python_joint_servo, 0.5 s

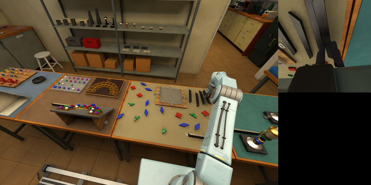R joints 21 69 1 44 -23 78 -48, 720 -252 45, 0 0 -100, 8 -100 0, 16. Torso joints 533. Base. Camera 20 198 703, 70 12 -71, 17 -99 0
arm.servo_j([0.368, 1.212, 0.009, 0.768, -0.397, 1.370, -0.832])
arm.gripper.move(0.016)
torso.move(0.533)
base.move(0.000, 0.000, 0.000)

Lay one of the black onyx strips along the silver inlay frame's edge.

arm.servo_j([0.296, 1.145, 0.077, 0.861, -0.448, 1.326, -1.053])
arm.gripper.move(0.000)
